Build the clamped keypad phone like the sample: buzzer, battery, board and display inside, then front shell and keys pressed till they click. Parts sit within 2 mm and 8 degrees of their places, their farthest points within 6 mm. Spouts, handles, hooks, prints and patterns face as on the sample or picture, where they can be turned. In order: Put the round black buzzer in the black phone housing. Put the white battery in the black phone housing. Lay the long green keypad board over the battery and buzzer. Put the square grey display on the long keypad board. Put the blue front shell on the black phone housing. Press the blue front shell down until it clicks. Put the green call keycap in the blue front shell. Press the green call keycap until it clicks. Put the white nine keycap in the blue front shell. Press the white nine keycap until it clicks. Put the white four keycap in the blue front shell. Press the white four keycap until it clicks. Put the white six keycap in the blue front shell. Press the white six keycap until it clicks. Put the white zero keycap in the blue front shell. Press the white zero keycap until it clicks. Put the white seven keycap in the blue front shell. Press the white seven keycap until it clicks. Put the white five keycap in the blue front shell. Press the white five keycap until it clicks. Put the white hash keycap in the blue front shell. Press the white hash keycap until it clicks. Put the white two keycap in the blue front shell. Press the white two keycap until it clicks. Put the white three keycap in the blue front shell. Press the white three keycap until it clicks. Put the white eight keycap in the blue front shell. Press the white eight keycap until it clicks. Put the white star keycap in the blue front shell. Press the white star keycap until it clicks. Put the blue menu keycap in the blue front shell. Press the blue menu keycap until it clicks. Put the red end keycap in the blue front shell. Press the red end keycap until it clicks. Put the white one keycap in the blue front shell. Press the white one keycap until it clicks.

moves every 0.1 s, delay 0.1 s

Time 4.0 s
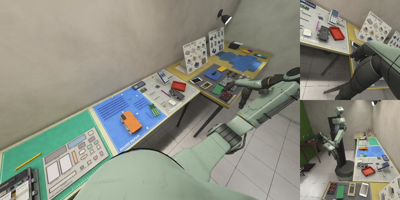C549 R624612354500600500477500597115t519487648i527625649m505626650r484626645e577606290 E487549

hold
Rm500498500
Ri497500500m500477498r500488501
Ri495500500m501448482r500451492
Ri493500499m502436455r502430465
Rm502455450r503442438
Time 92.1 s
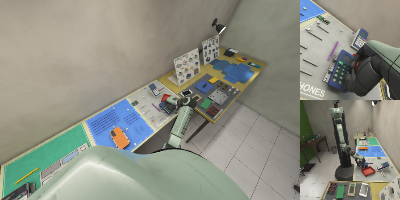C552 R537685377495599509446490584009t520535635i524573631m508553589r487548580e524658276 E540552

R454497476499500499500t502503495
R452504476498500499500t502504495
R452505476
R453505475498500500500t500501499
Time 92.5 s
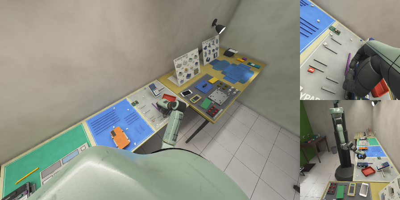C552 R517685366497600507446492584005t522539629i524573631m508553589r487548580e515663264 E540552

R453505475
R452505475499500500500
R452505476498500500500
R452505475498500500500
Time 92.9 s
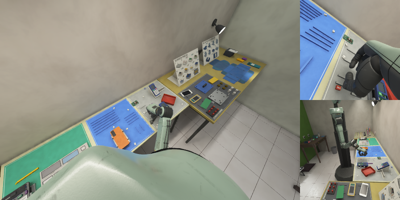C552 R496688355498600504446495584005t522539629i524573631m508553589r487548580e508665251 E540552

R452505475499500499500
R453505475499500500500
R452504476498500500500
R454505477
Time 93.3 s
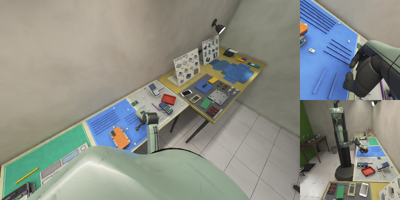C552 R475690344500600502447498585005t522539629i524573631m508553589r487548580e507666241 E540552

R456505477499500500500
R461507480499500500500
R469510484
R479511489499500501500
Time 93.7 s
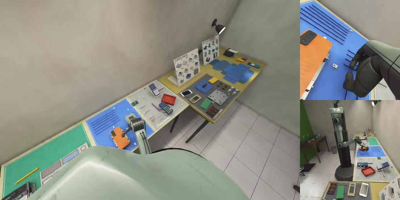C552 R458693335501600501447499585005t522539629i524573631m508553589r487548580e509666237 E540552

R488510493
R494507497
hold
hold
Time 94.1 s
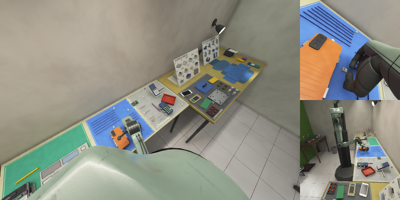C552 R454696333500600501447500585005t522539629i524573631m508553589r487548580e510666236 E540552

hold
R498502501
R495505501
R493506500
R494505500500499500500
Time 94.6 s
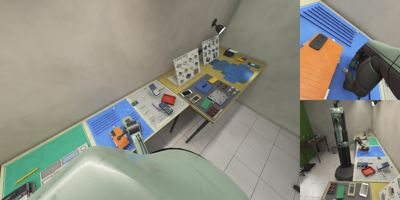C552 R453697333500600500447500585005t522539629i524573631m508553589r487548580e509666236 E540552

R497505500
R499505501
R500503500
R500501500
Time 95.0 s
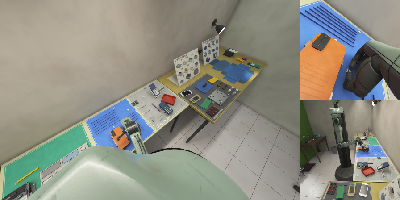C552 R451699333500600500446500584005t522539629i524573631m508553589r487548580e509666237 E540552

hold
Rt500501500i500499500
Rt500501499i500498499
Rt500503498i500496498m500500497r500501497
Rt500502500i500497500m499500500r500501500
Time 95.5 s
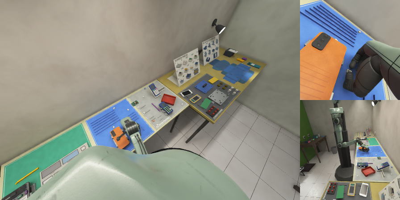C552 R451699333500600500446500584003t522541628i524571630m508553589r487548579e509666236 E540552

Rt500503501i500496501r500500501
Rt500503501i500496501m500500502
Rt500504500i501495500
Rt500504500i501495500
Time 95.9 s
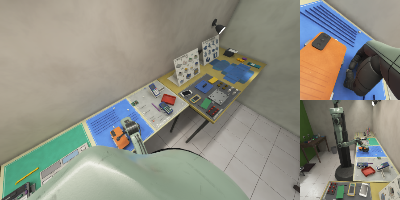C552 R451699333500600500446500584000t522543629i524568631m508552589r487548580e509666236 E540552

R500501500t500501499i500498499
Rt500503497i500496497m500500497r500500497
Rt501504497i501496496m500499496r500500496
Rt501505497i501495497
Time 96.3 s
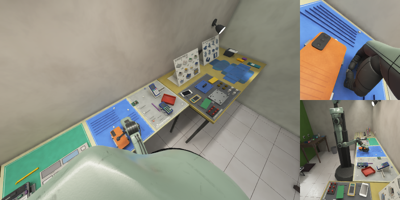C552 R451700333500600500446500584000t522543629i525567631m508552587r487548577e509666237 E540552

R500499500m500500496r500500496
R500496500m500500496
R501493501m500500496r500500497
R505491503m500500496r500501497
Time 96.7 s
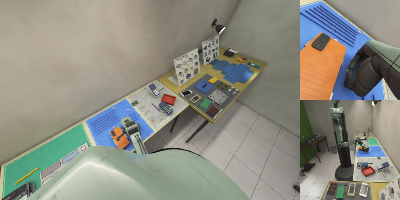C552 R451698333500600500446500584000t522543629i525567631m508552582r487548573e509666237 E540552

R510491505
R518490508m500500496r500501497
R526489512
R534491516t501505498m500501497r500501497
